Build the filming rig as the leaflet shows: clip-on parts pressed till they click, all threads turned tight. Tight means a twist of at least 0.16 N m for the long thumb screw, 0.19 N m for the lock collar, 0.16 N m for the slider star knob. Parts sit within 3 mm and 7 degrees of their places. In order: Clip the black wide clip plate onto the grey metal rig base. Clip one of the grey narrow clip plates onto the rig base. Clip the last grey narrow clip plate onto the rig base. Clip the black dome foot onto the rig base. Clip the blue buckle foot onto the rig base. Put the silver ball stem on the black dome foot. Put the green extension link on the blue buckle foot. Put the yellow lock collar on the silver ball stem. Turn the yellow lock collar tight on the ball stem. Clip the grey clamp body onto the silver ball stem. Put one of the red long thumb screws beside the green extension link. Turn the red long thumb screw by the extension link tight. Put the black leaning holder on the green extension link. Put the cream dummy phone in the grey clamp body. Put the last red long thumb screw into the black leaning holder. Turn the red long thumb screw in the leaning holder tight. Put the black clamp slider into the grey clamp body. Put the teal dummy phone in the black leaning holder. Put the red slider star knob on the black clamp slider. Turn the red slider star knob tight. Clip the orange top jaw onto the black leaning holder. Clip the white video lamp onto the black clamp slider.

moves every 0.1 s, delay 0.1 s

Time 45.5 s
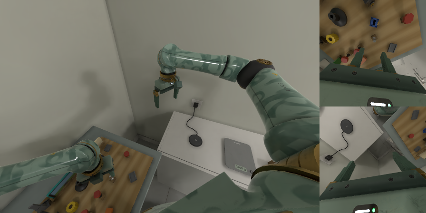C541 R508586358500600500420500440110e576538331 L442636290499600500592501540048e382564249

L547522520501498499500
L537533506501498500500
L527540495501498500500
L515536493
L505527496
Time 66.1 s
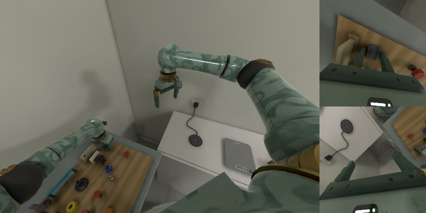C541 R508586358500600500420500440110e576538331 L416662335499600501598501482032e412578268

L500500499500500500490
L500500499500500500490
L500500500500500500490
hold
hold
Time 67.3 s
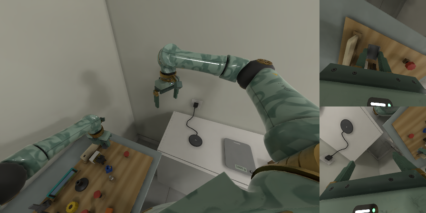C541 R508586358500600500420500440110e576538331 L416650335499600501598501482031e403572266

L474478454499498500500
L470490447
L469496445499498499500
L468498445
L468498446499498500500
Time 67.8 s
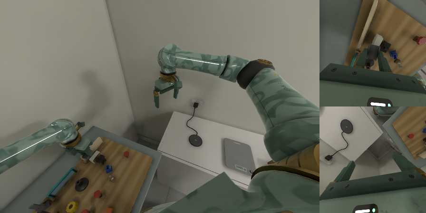C541 R508586358500600500420500440110e576538331 L402639312500600502599501485031e379565245

L468498446
L468498446499499500500
L469498446499498499500
L469497446500498500500
L469497446500498500500
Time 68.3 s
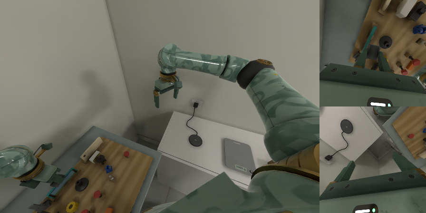C541 R508586358500600500420500440110e576538331 L385638283500600501599500488031e368560216

L470497446
L470498447499499500500
L469499447499498500500
L469499448500498500500
L469499448500498501500
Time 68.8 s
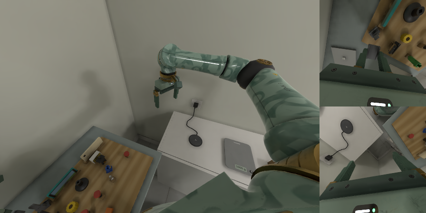C541 R508586358500600500420500440110e576538331 L367637253500600501600500491031e368549188

L469498447
L469498447499498500500
L469499448e512484475
L470503449500498500500e511489480
L472513453e506496489
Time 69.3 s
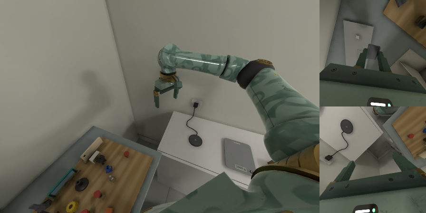C541 R508586358500600500420500440110e576538331 L350636224499600501600501494031e374537171

L476524460500499500500
L485537476500499501500
L495544492500499501500
L500538500
L501526501
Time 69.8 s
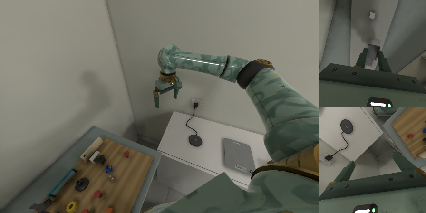C541 R508586358500600500420500440110e576538332 L339652207499600502600501497031e372541174

L502513500
L501503500500500500500
hold
hold
hold
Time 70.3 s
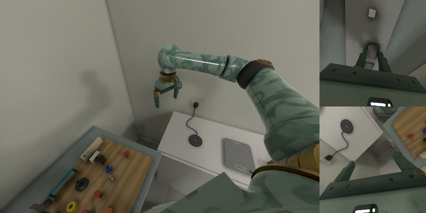C541 R508586358500600500420500440110e576538331 L339659208499600501600501497031e371545178

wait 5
L501500499499500499500
L501501499
L500503499
L500504499
L501505500
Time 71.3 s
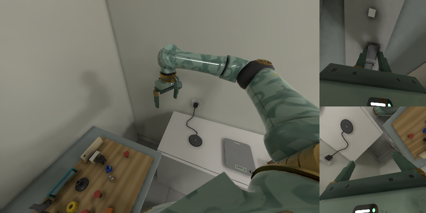C541 R508586358500600500420500440110e576538331 L339660207500600500600500497031e370546179

L501504500
hold
hold
L501503500
L501506500
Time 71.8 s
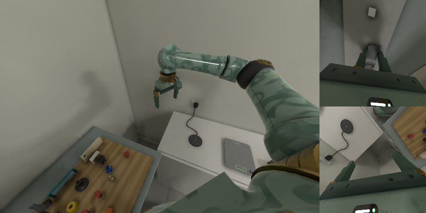C541 R508586358500600500420500440110e576538331 L339661207500600501600500497031e370547180

L501508500
L501510499
L501511499
L501512499
hold
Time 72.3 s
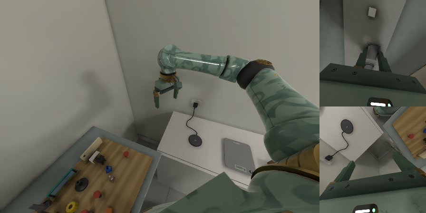C541 R508586358500600500420500440110e575538331 L338662207499600501600501498031e369547180

hold
L501506499
L501501499
hold
L501500500500500500517
hold
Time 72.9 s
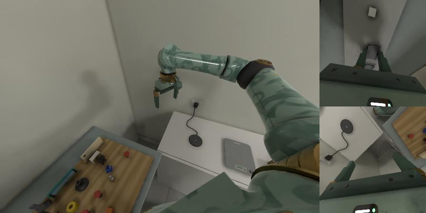C541 R508586358500600500420500440110e576538331 L339662207499600501600501498031e370547180

hold
L500500499
hold
hold
hold
L497487501500498500500
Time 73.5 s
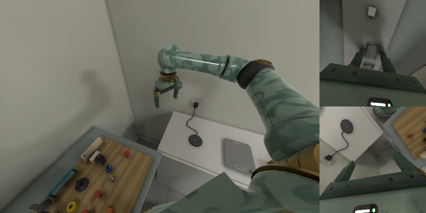C541 R508586358500600500420500440110e576538331 L339662207499600501600501498048e370547180

L494475505500495500500
L499471517500491500500
L507473529500486500500
L519480539500483500500
L530487545500483499488
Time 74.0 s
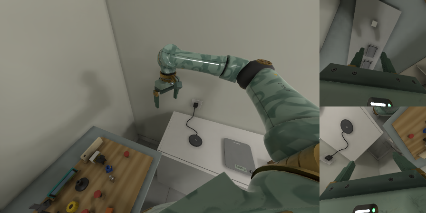C541 R508586358500600500420500440110e576538332 L339650214499600501599501512048e371542176

L534491547500483499500
L535492547500482500500
L535492546500482500500
L536491546500482500500
L536491546500482500500
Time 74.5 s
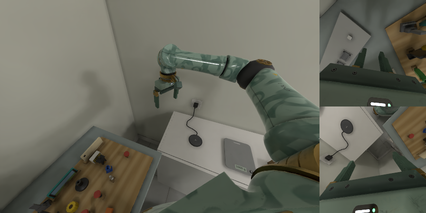C541 R508586358500600500420500440110e576538331 L357645240499600500590500543036e369546183

L535492545500482499500
L535492545500482499500e494511536
L535491546500482500500e496512541
L534491546500482500500e499513543
L535492546500481499500e501510544
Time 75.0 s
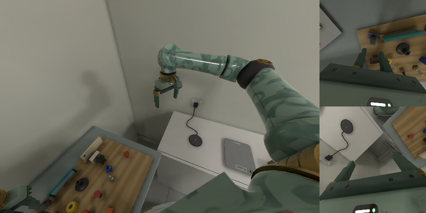C541 R508586358500600500420500440110e576538331 L377639265499600500571501571036e366553201

L536493545500482500500
L536498541500482500500
L532513526501484500500
L525527508501487500500
L514528499501492499500
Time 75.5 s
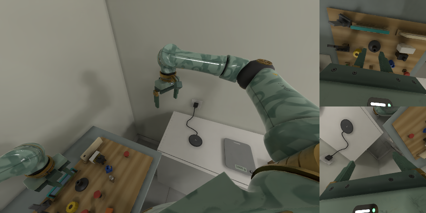C541 R508586357500600500420500440110e576538331 L396639287500600500543501590036e369560225

L506522498
L502513498500500500500
hold
hold
hold
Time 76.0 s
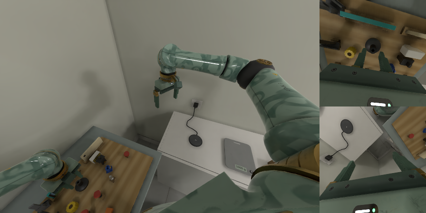C541 R508586358500600500420500440110e576538331 L400649287500600500537500593036e372565227

hold
hold
hold
L500508501500497500500
L500516501501494500500
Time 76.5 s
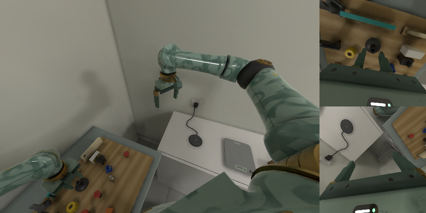C541 R508586358500600500420500440110e576538331 L400650287500600500536500593036e372565227

L499518501
L500516500
L500509500500500500500
L500503499
hold
